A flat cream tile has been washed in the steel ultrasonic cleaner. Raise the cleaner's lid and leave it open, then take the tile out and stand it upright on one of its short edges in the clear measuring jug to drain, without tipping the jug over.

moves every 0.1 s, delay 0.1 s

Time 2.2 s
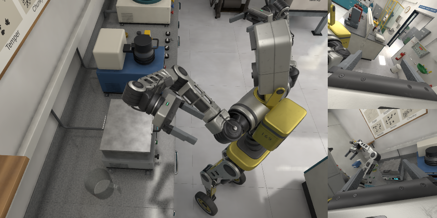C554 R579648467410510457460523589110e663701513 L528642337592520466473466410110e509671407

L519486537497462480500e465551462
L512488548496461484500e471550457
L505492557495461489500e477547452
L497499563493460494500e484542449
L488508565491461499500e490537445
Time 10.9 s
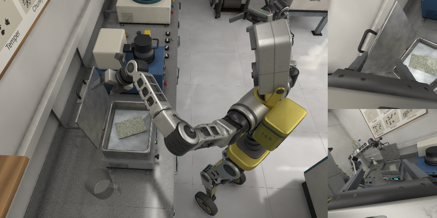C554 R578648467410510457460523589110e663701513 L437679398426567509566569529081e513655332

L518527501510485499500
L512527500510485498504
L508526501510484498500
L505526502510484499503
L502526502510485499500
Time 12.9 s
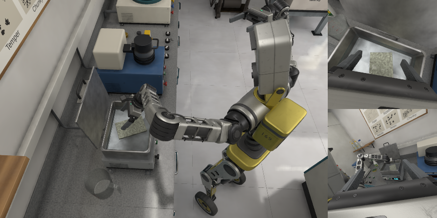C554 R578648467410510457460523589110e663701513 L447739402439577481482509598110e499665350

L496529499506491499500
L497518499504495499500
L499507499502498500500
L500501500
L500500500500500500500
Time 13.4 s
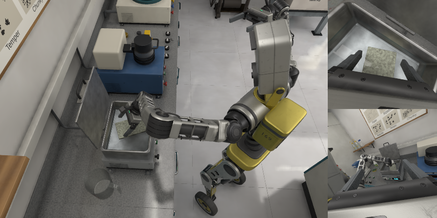C554 R578648467410510457460523589110e663701513 L445752401443580480467500594110e496670354

hold
L497504499
L492512497
L490517495500499500500
L492518496
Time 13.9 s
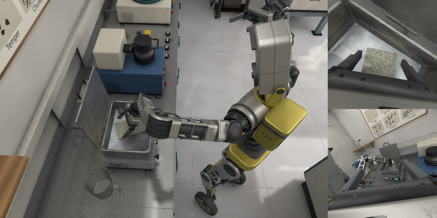C554 R579648467410510457460523589110e663701513 L443756400443580480467500594110e495672354

L496517498
L498515500
L499511500
hold
hold
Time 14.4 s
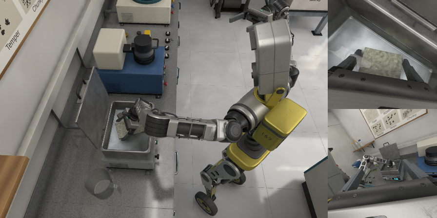C554 R578648467410510457460523589110e663701513 L441763399443580479466500594110e493675357

hold
L500501500500500500495
hold
L500501500500500500495
hold
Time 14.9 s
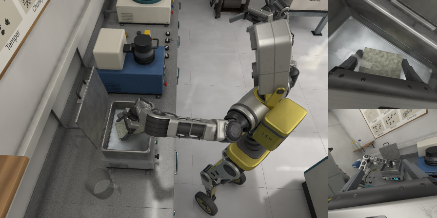C554 R579648467410510457460523589110e663701513 L441763399443580479466500594101e493675357

L500501500500500499495
hold
L500502500500500500495
hold
hold
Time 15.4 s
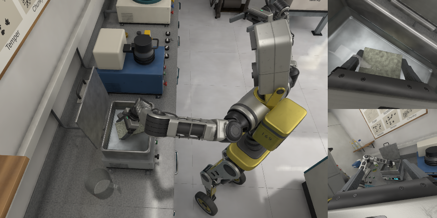C554 R579648467410510457460523589110e663701513 L441763399443579479466500594100e493675357

hold
L500493500501500499507
L500484500501500498500
L500473500501500498500
L502466500500500498500
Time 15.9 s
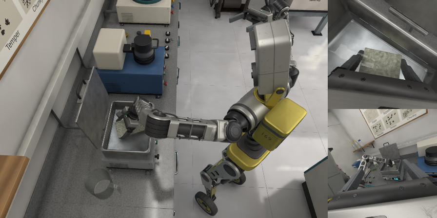C554 R578648467410510457460523589110e663701513 L441759399444581480466500594100e494674356

L502461500501500497500e507490484
L502459501501500497500
L503459501501500498500
L504459502501500498500
L505460502501500497500
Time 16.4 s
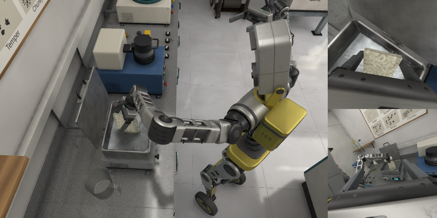C554 R578648467410510457460523589110e663701513 L443738400448584482466500594100e498668348

L505464502
L504472502500500499500
L504479502500500499500
L502488501
hold
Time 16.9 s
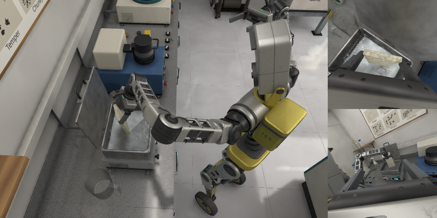C554 R578648467410510457460523589110e663701513 L445722401451586482466500594100e502662346

hold
hold
L504486501499500503490
L508471500498500507500e507491496
L509459492497501511500
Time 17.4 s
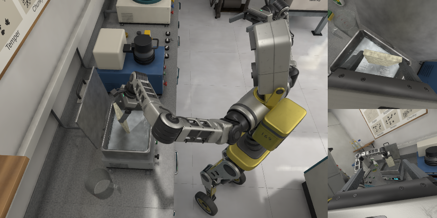C554 R578648467410510457460523589110e663701513 L446718401449584481466500594100e502661346

L505456480496502512500
L496465466497502509500
L488478455498502506500
L483491449499502503500
L481497449499502501500
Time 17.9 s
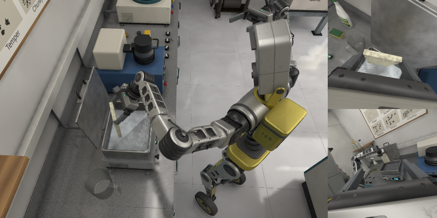C554 R578648467410510457460523589110e663701513 L444701384435573480470499595100e508661332

L481500451499502500500e501546467
L482501454e498555474
L486503463500501500500e496551485
L490504474500501500500e502529489
L492504480e510501489
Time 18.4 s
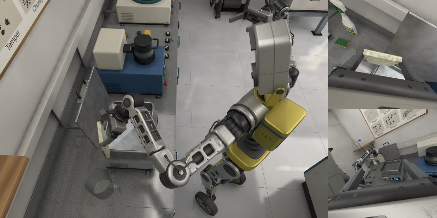C554 R578648467410510457460523589110e663701513 L435702361435574482473500596100e509687316

L492503479500501500500e516486487
L491505475500501500500
L488512468
L486519462500501500500
L487523462500502500500
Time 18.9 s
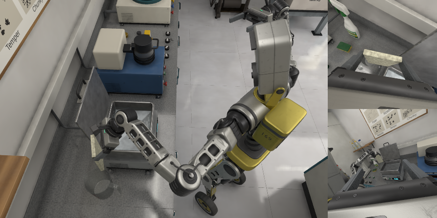C554 R578648467410510457460523589110e663701513 L430707347434574483475500597100e517682309

L489524466
L491521474
L493516483
L497507491
L500501498499501501500
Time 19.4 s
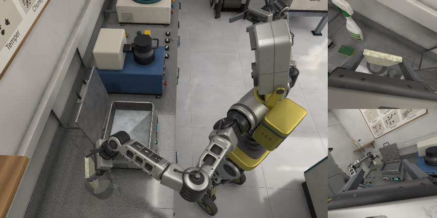C554 R578648467410510457460523589110e663701513 L424719332434574484476500597100e523680305

hold
L501499501500500500500
hold
hold
hold
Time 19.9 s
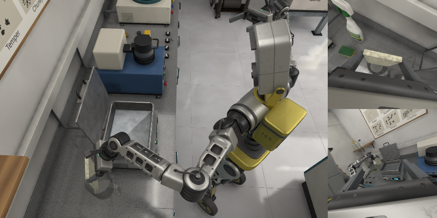C554 R578648467410510457460523589110e663701513 L424719332434574484477500597100e524679305

hold
hold
hold
hold
hold
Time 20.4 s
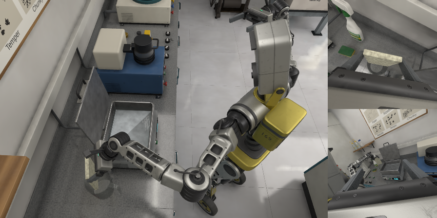C554 R578648467410510457460523589110e663701513 L424719332434574484477500597100e523679305

hold
hold
hold
L501511500
L501523499
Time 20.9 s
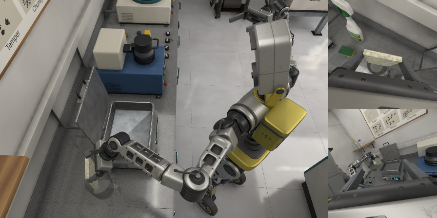C554 R578648467410510457460523589110e663701513 L424719332434573484477500597100e523679305

L501530499
L501531500
L501531500
L501529500
L501523500
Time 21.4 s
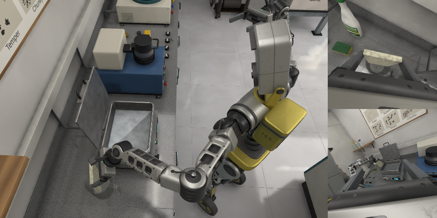C554 R578648467410510457460523589110e663701513 L425736332434573484477500597100e523680305

L500517500
L500513500
L501512500
L501512500
L501510500
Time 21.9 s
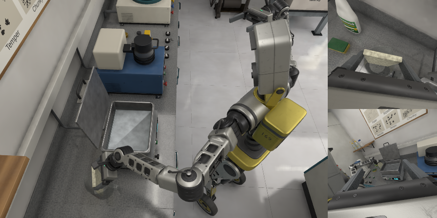C554 R578648467410510457460523589110e663701513 L425745332434573485477500597100e521682306

L501509500
hold
hold
hold
L500506500500500498510
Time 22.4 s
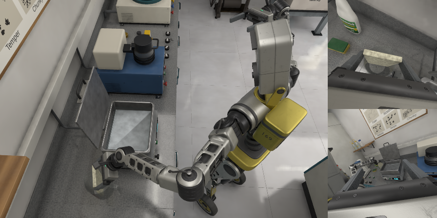C554 R579648467410510457460523589110e663701513 L425745332433572484477500597100e521682306

L500503500
L500500500
L502496500
L506490502
L511483503
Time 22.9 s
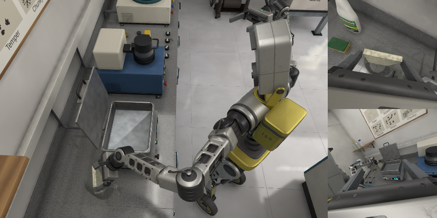C554 R579648467410510457460523589110e663701513 L426745332434573484477500597110e521682306

L516476503
L518471504
L520466505
L522462505
L523459505e521489493
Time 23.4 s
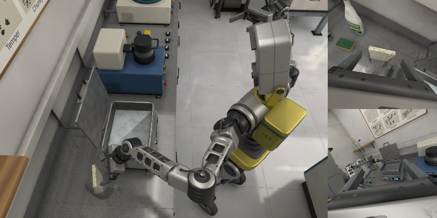C554 R578648467410510457460523589110e663701513 L435729335434573484477500597110e528676304

L521459505
L516467504
L512477502500500500500
L506488501
hold
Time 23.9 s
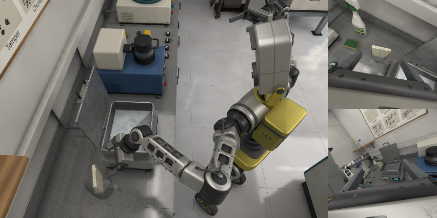C554 R578648467410510457460523589110e663701513 L444712337434573484477500597110e537671301

hold
L500501500
hold
hold
hold
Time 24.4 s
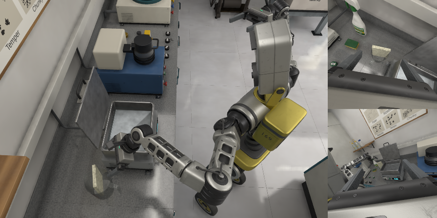C554 R578648467410510457460523589110e663701513 L444712337434573484477500597110e538670301

hold
hold
hold
hold
hold
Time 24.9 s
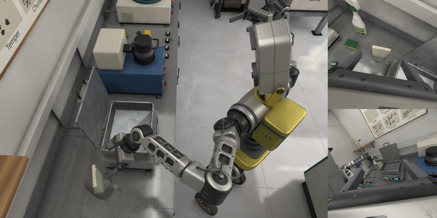C554 R578648467410510457460523589110e663701513 L444712337434573484477500597110e538670301

hold
hold
hold
hold
hold
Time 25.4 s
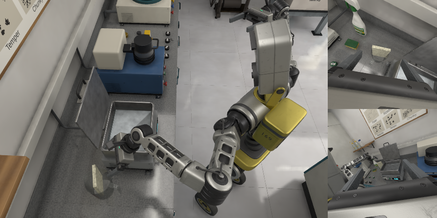C554 R578648467410510457460523589110e663701513 L444712337434573484477500597110e538670301

done
